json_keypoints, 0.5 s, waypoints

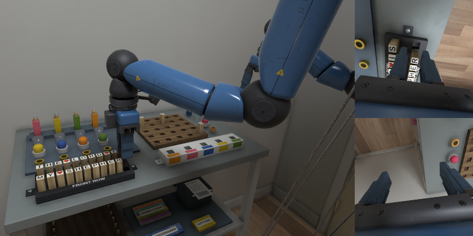R 455 -85 1028, 17 6 -98, -1 100 6, 94. L 361 460 926, 0 0 -100, -100 2 0, 27. Base. Camera -182 630 1255, 79 -47 -38, -49 -87 6
{"right": {"points": [435.5, -92.0, 1146.2, 455.8, -141.9, 1024.7, 454.9, -28.0, 1031.4]}, "left": {"points": [361.2, 460.3, 1045.5, 337.8, 461.0, 925.5, 385.1, 459.9, 925.6]}, "base": [0.0, 0.0, 0.000]}

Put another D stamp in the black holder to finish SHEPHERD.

{"right": {"points": [435.6, -92.4, 1146.1, 455.9, -142.2, 1024.6, 455.0, -28.4, 1031.3]}, "left": {"points": [416.6, 314.2, 1057.0, 397.1, 327.1, 937.0, 436.2, 300.6, 937.1]}, "base": [0.0, -0.1, 0.000]}
